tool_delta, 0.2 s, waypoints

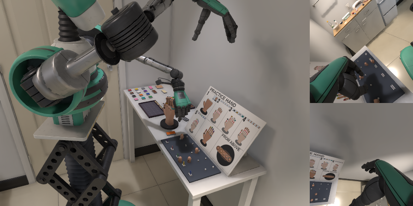R 196 162 777, 0 100 0, 100 0 -5, 96, tips 15 -12 123, 21 106 124, 4 106 125, -13 107 122, -28 104 102. L 126 613 997, -1 100 1, -25 -1 97, 13, tips 15 -27 124, 15 -67 125, 6 -43 74, -10 -40 66, -21 -39 59. Base. Camera 792, 1 47 88, 100 -1 0

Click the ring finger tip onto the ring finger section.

R500500500 L508461519501499464500t500500500i500500500m500500500r500500499l500500500 B500500500
